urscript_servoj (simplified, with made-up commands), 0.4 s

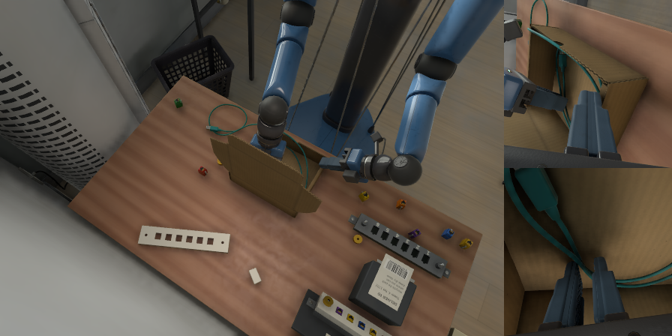R joints -23 10 82 0 -67 4, 551 -16 27, 39 17 -91, -34 94 3, 15. L joints 14 -3 94 53 -94 -1, 437 119 80, 14 -79 -60, -10 59 -80, 0. Torso joints 722. Base. Camera 875 191 944, -32 -25 -92, -60 80 -1
right: servoj([-0.3992, 0.1727, 1.4326, 0.0024, -1.1682, 0.0629])
right: rq_move(214)
left: servoj([0.2406, -0.0520, 1.6476, 0.9334, -1.6412, -0.0254])
left: rq_move(255)
set_torso([0.722])
set_base([0.000, 0.000, 0.0000])

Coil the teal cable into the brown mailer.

right: servoj([-0.3977, 0.1731, 1.4759, 0.0036, -1.2125, 0.0614])
right: rq_move(184)
left: servoj([0.2358, -0.0509, 1.6424, 0.9243, -1.6379, -0.0225])
set_base([0.000, 0.000, -0.0001])
